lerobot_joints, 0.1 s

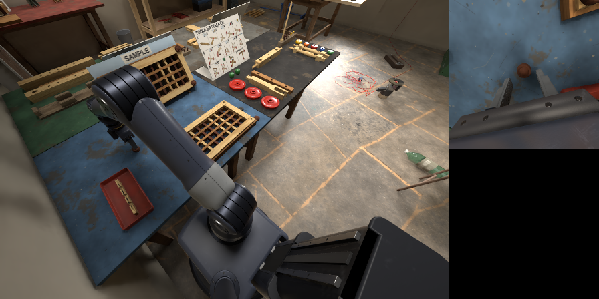R joints -8 53 63 0 64 -84, 619 76 54, 0 0 -100, -100 -3 0, 50. Torso joints 410. Base. Head -46 56. Camera -9 102 664, 39 -41 -83, -72 -69 0
{"j1.pos": -7.6, "j2.pos": 52.8, "j3.pos": 62.5, "j4.pos": 0.2, "j5.pos": 64.5, "j6.pos": -84.0, "grip.pos": 45, "t1.pos": 409.6, "forward.pos": 0.0, "left.pos": 0.0, "turn_left.pos": 0.0, "pan.pos": -46.4, "tilt.pos": 55.6}

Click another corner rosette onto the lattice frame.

{"j1.pos": -7.5, "j2.pos": 53.7, "j3.pos": 62.9, "j4.pos": 0.2, "j5.pos": 63.2, "j6.pos": -84.1, "grip.pos": 45, "t1.pos": 409.6, "forward.pos": 0.0, "left.pos": 0.0, "turn_left.pos": 0.0, "pan.pos": -46.4, "tilt.pos": 55.6}
